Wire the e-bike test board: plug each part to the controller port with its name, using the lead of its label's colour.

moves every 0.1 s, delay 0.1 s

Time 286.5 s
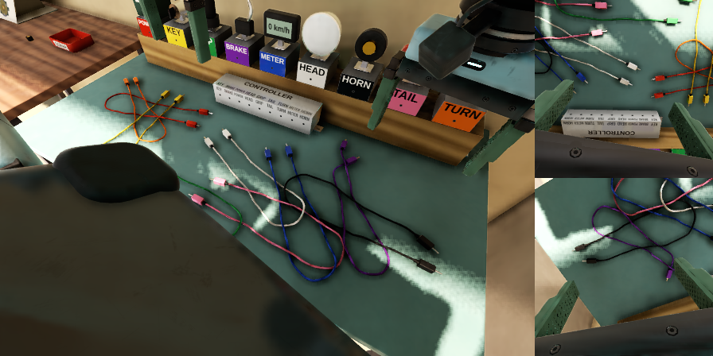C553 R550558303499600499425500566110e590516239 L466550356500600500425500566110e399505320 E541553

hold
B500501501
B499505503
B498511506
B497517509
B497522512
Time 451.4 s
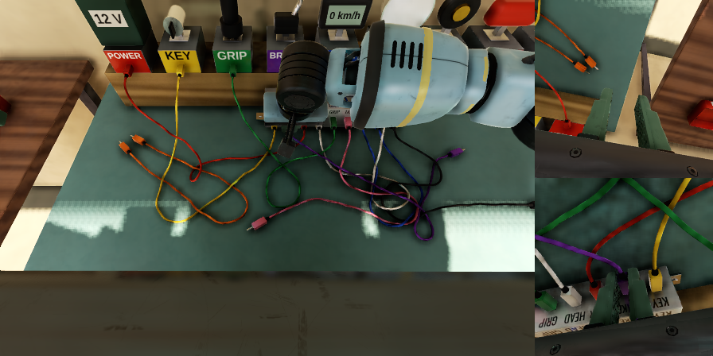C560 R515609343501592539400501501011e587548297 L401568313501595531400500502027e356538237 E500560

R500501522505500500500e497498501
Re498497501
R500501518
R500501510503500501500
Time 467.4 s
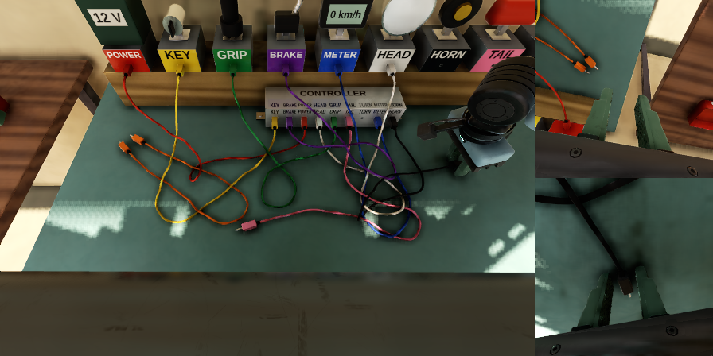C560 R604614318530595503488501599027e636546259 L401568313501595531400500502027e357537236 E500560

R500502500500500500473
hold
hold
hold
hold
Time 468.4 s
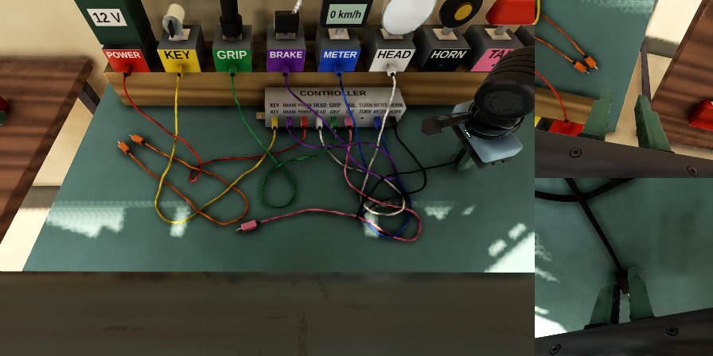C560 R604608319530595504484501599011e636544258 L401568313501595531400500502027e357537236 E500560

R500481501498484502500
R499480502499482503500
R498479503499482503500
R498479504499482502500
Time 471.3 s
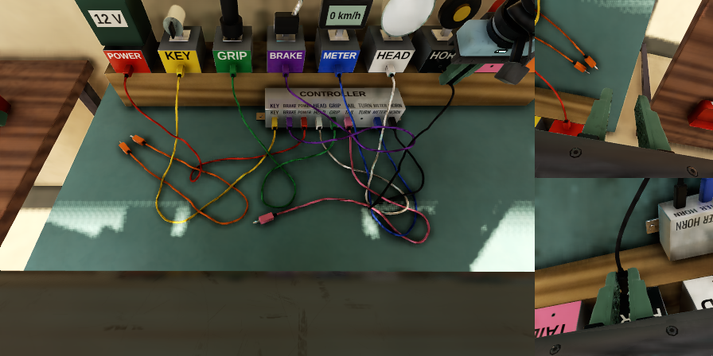C560 R596588354500595530400500501011e629538269 L401569313501595531400500502027e357538236 E500560

R500500507
R500500507
R500500508
R500500510
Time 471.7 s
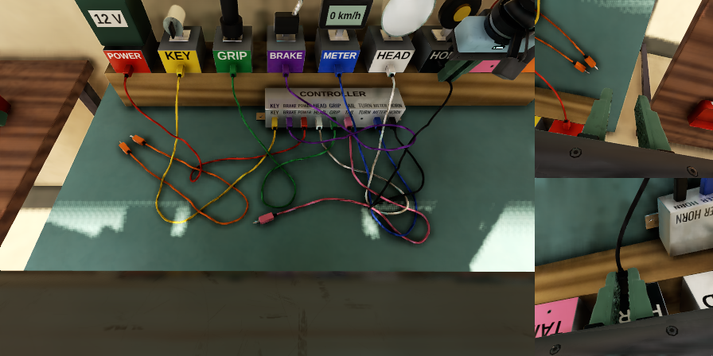C560 R596588357500595530400500501011e627538271 L401569313501595531400500502027e357538236 E500560

R500500508
hold
hold
hold
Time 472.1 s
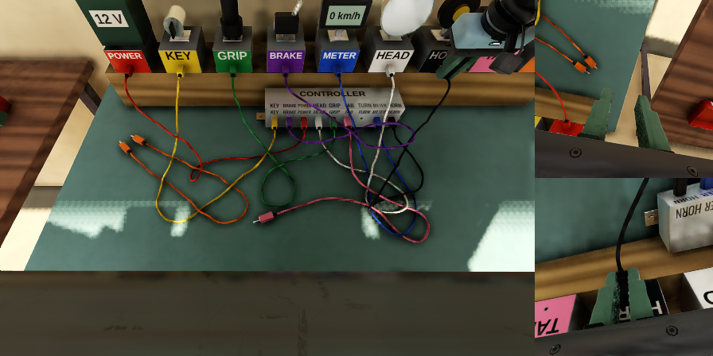C560 R595588359500596529400500501011e626538273 L401568313501595531400500502027e357538237 E500560

R500501512503500500500
R500501518505499500500
R500501520
R500501522506500500500
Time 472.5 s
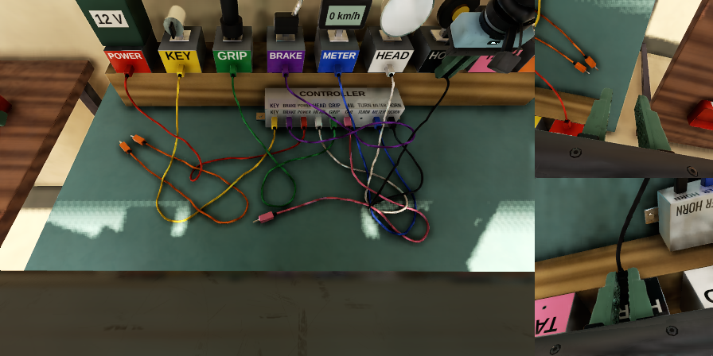C560 R596588361500596530400500500011e625539275 L401568314501595531400500502027e357538238 E500560

hold
R501501517
R501500507502500500500
R500499498500500500500
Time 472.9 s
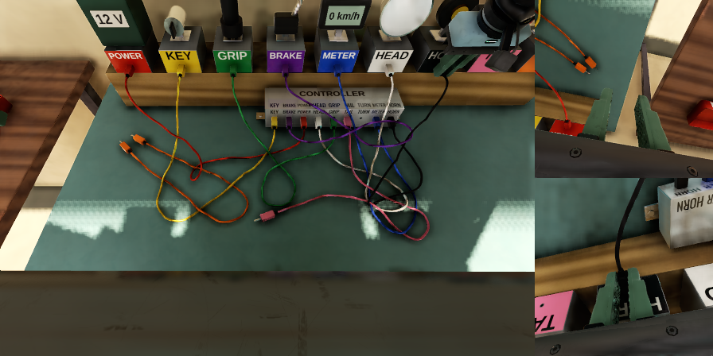C560 R596588362500595530400500500011e625539275 L401568313501595531400500502027e357538238 E500560

R500499496
hold
hold
R499499498499500500500
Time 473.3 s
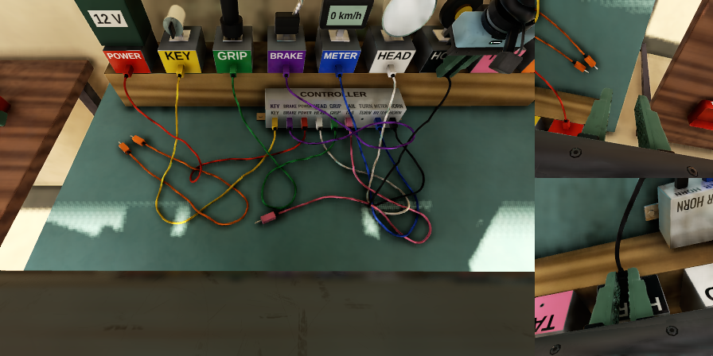C560 R596588360500595530400500501011e626539272 L401569313501595531400500502027e357538236 E500560

hold
hold
R500499501
R500499504499500501510
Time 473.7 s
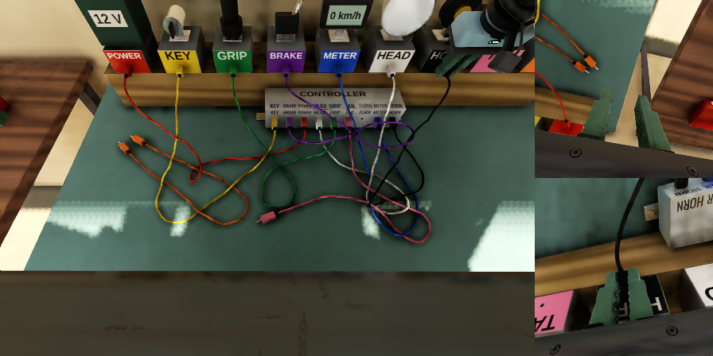C560 R595588360500595530400500501011e626539273 L401569313501595531400500502027e357538236 E500560

R500499504500500500509
R500500504500500500500
hold
R500500499
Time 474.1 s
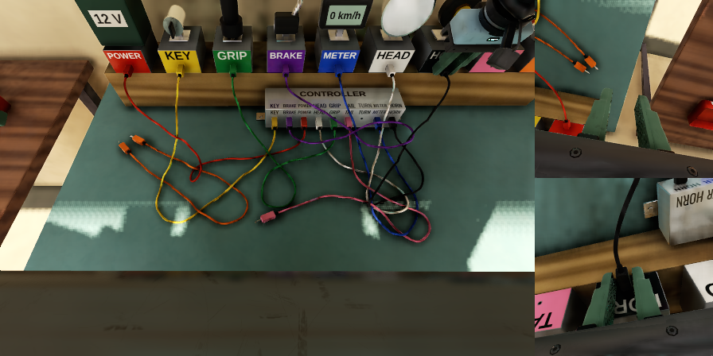C560 R596588362500596530400500501020e625539274 L401569313501595531400500502027e357538236 E500560

hold
hold
hold
R500491497
R500482491500499500500
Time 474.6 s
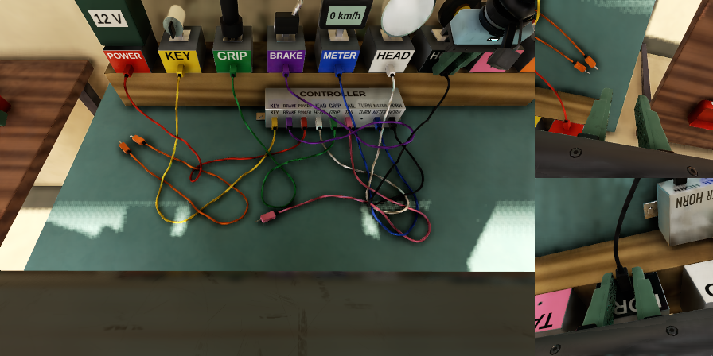C560 R595588361500596529400500501020e625539274 L401569313501595531400500502027e357538236 E500560

R500479480499497500500e511489488
R500483470498493499500e516489481
R496489465498488498500
R490495464497484498507
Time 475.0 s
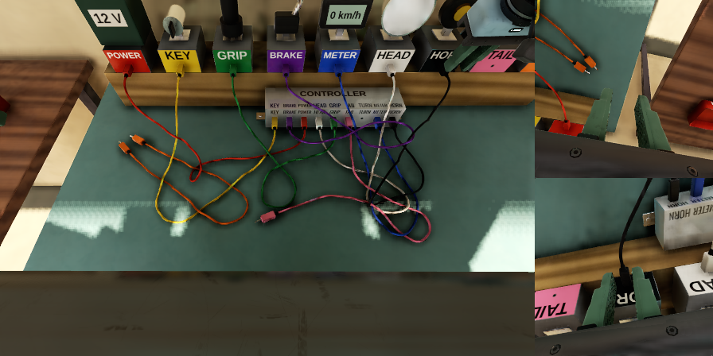C560 R595579352499596528400501493020e631535266 L401568313501595531400500502027e357537236 E500560

R482501467496482498500
R475503471496482498500
R470505475496482499500
R469505477496482499500
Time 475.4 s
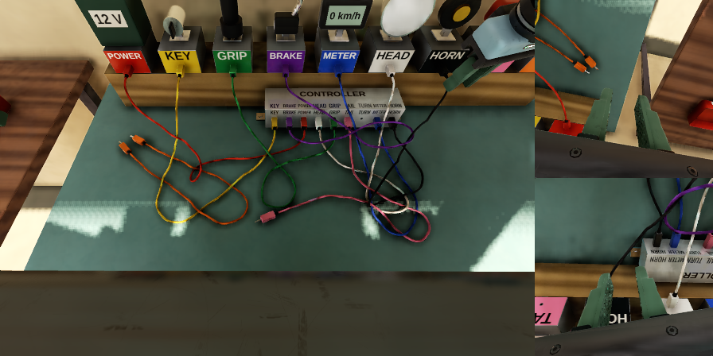C560 R586580338495597523405503468027e633535263 L401569313501595531400500502027e357538236 E500560

R468505479497482499500
R467505481498482499500
R466506481497481500500e494498508
R466508481497481500500
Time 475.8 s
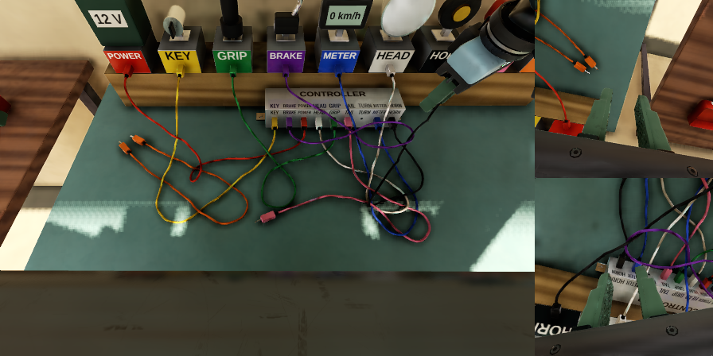C560 R572582329491598517418503443027e631536266 L401569313501595531400500502027e357537236 E500560

R466509481498482500500
R466511480498482500500
R466508481498481501500
R466508481498481501500
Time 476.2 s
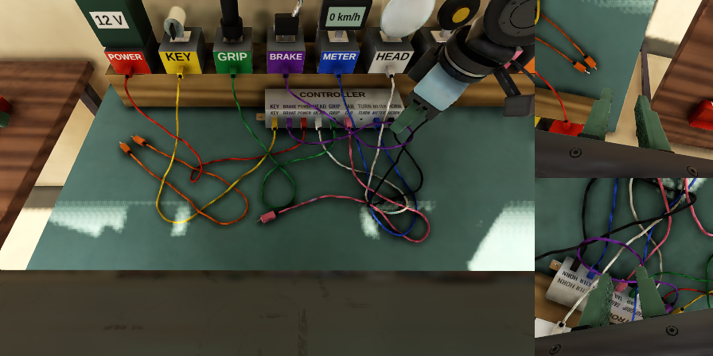C560 R558586321487599511436500423027e627538272 L401569313501595531400500502027e357538236 E500560

R466507481499482501500e486501515
R466508481499482502500e485502515
R466507481499481502500e486503514
R466506482499481502500
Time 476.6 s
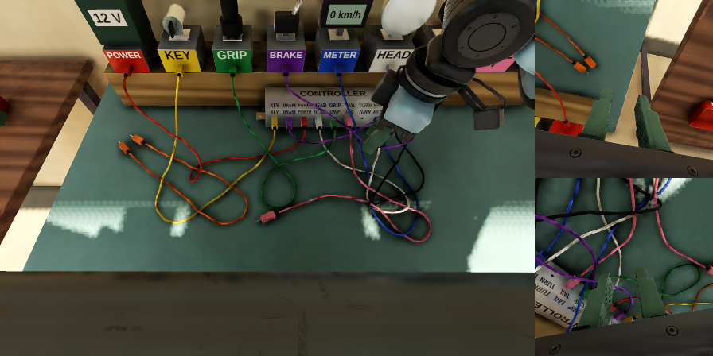C560 R543588313483598505460498408027e621537277 L401568313501595531400500502027e357537236 E500560

R466508481499482502500
R466508481499482503500
R466508481500482503500
R467507482500482503500
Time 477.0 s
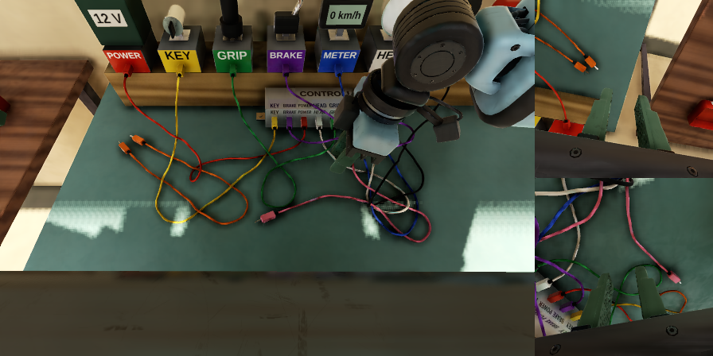C560 R529592305479598499487496401027e613541284 L401568313501595531400500502027e357537236 E500560

R466508481500482503500e476505515
R467509482500482504500
R468510482501482504500
R469512482501483504500
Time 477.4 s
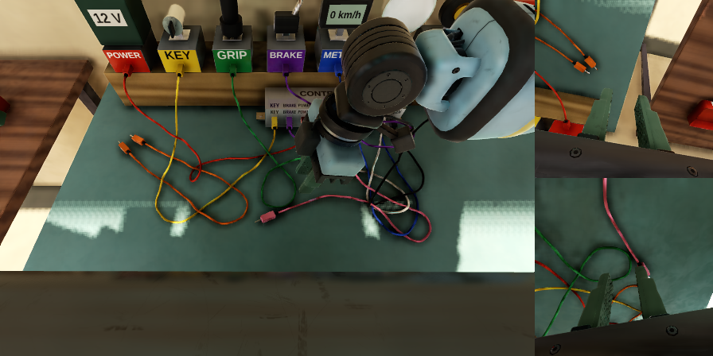C560 R514595297475597493514496401027e603544290 L401568313501595531400500502027e357537236 E500560

R475517484500484504500
R482521488500485504500
R490521493501490503500
R497518497501495502500
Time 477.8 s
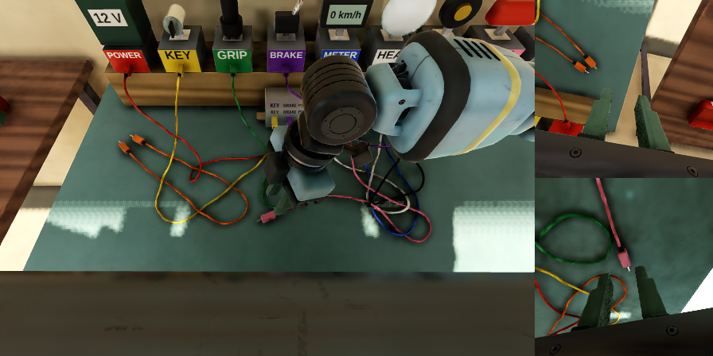C560 R504603291472595488537498407027e596550293 L401568313501595531400500502027e357537236 E500560

R500511499
hold
R500500500500500500500
hold
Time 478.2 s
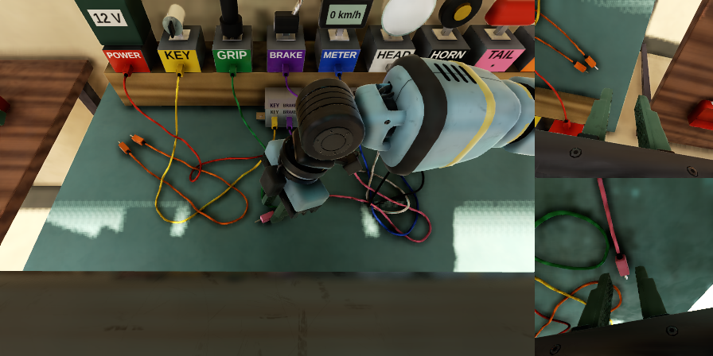C560 R504607291472595487539499408027e597552292 L401568313501595531400500502027e357537236 E500560

R500501500500500500495
R500507499500499500500
R500514498e497503500
R500516499e498506499
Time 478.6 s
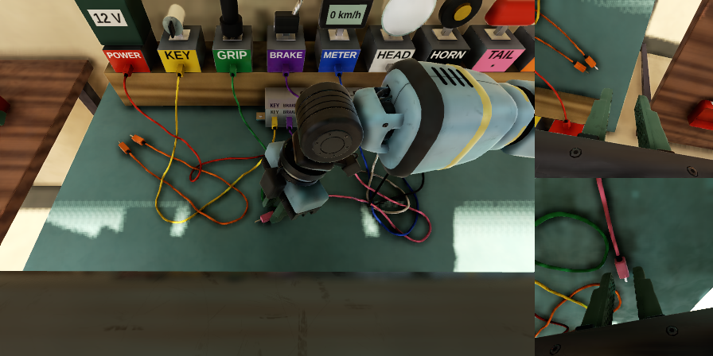C560 R504609291472595487540499408022e597553292 L401568313501595531400500502027e357537236 E500560

R500514500e499506499
R500511500
R500507500
R500504500
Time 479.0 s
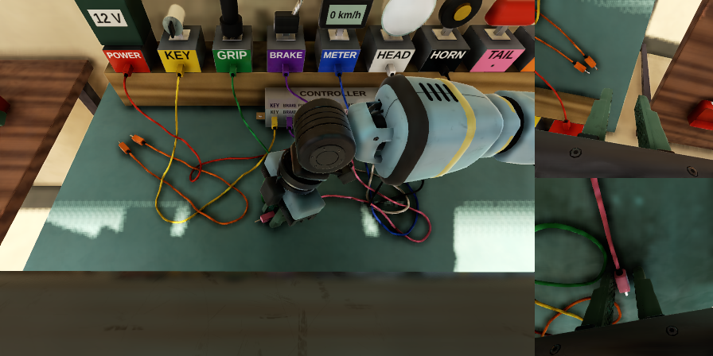C560 R504614291471595487540500408022e596555292 L401568313501595531400500502027e357537236 E500560

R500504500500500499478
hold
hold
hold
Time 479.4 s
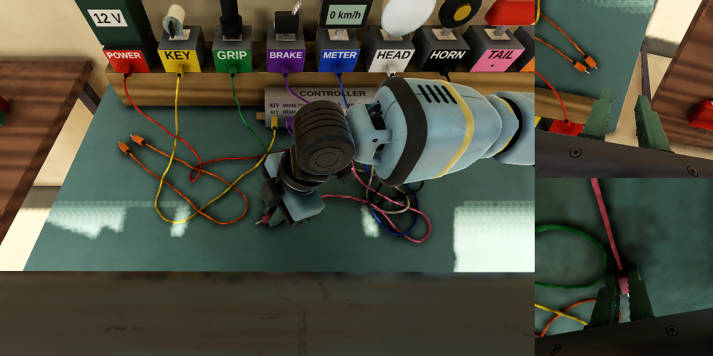C560 R504614290472595487540499408011e596555292 L401568313501595531400500502027e357537236 E500560

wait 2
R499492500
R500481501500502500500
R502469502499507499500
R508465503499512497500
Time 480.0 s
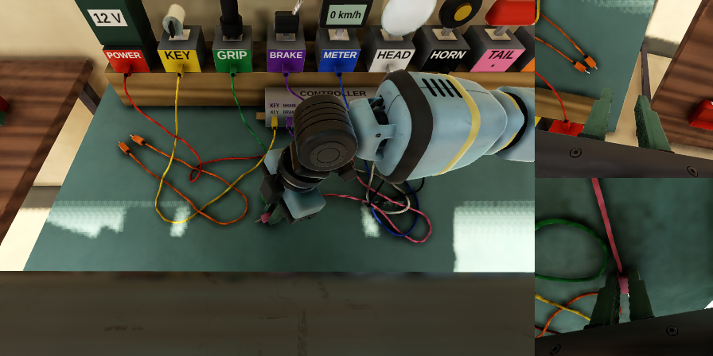C560 R504609291472595488538499407012e597552292 L401568313501595531400500502027e357537236 E500560

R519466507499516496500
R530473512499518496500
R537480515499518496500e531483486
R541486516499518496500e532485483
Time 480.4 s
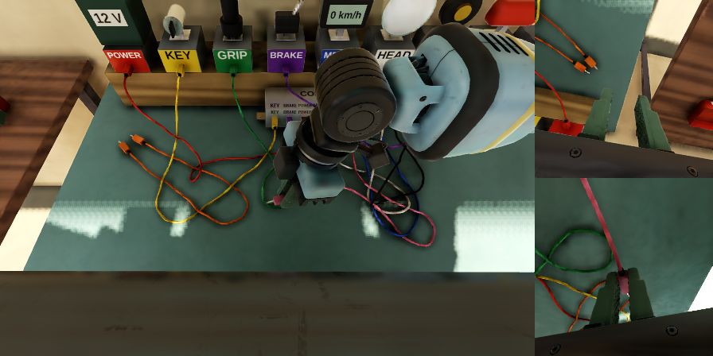C560 R514596294475597493514497401011e606544289 L401568313501595531400500502027e357537236 E500560

R542491517500518496500e531489481
R543493517500519496500e530492479
R543493517500519497500e530493477
R542493517500518498500
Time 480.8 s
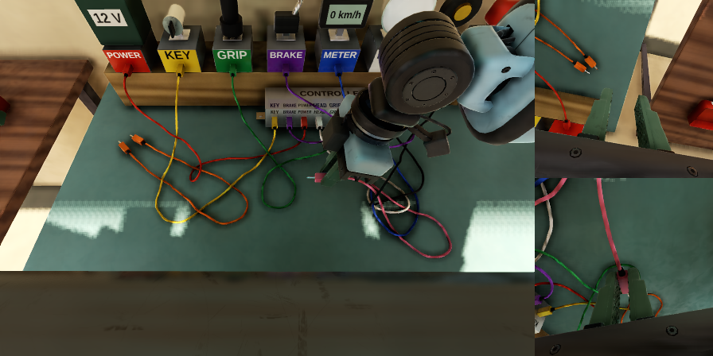C560 R532592301479598499486496401011e619540279 L401568313501595531400500502027e357538236 E500560

R542494517501518498500
R543494517501519497500
R543494517501519497500
R543494517501518498500
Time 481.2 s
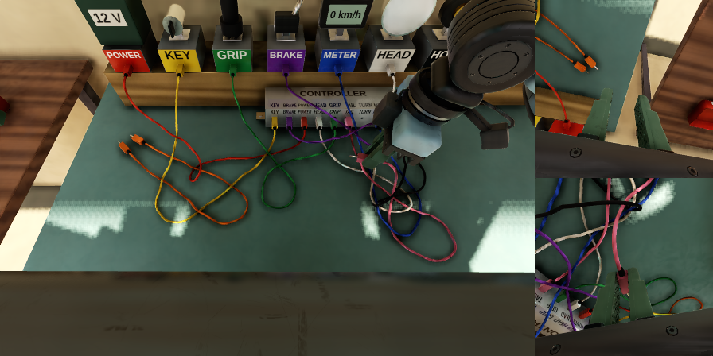C560 R550589308483598505460498409011e629538269 L401568313501595531400500502027e357537236 E500560

R543494517501518499500e517495477
R543494517501519499500e515495478
R543494517502519499500e514497479
R543495517502519499500e511499482
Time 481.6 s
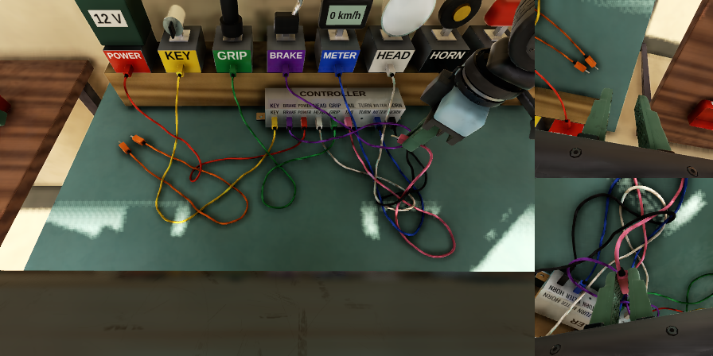C560 R569587316487599511436500423011e636538259 L401569313501595531400500502027e357538236 E500560

R543494517502518500500e510499482
R543492518502518500500
R543494517502519500500
R543494517503519500500
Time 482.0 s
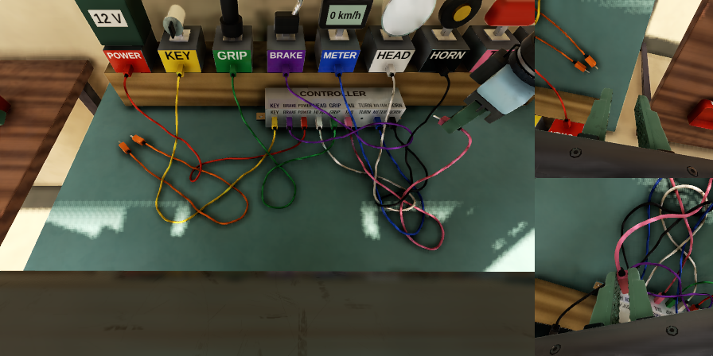C560 R587584323491598516418502443011e640537252 L401568313501595531400500502027e357538236 E500560

R542493518503518501500
R542494519503518501500
R542497520503519501500
R540500522503518501500
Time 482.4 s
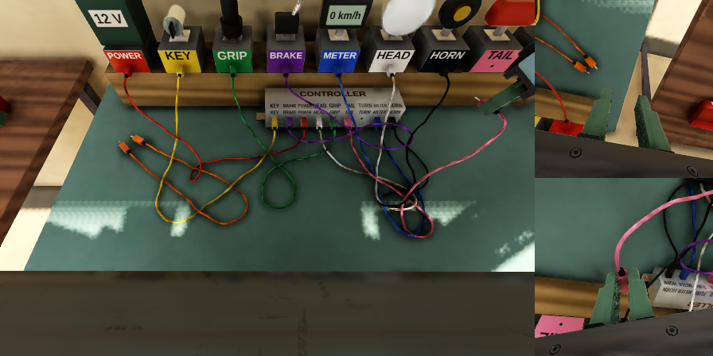C560 R605582330495597523405502468011e641537249 L401568313501595531400500502027e357538236 E500560

R536504527504518502500
R530507531504517502500e495500511
R522510534503514501500e491500518
R514511534502510501500e488501523
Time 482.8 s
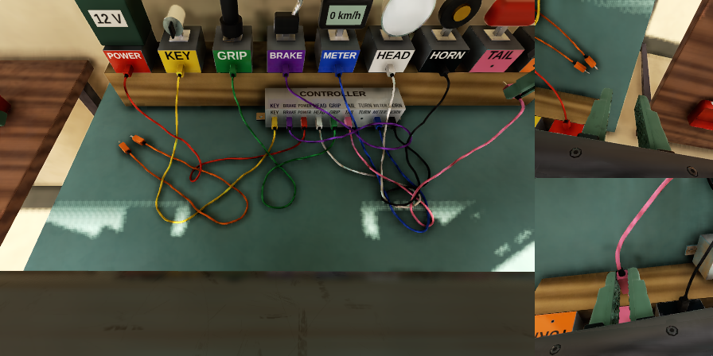C560 R620584342498596528400500494011e639538253 L401568313501595531400500502027e357537236 E500560

R507511530502505500500
R502507523
R500503512
R500501504500500500500
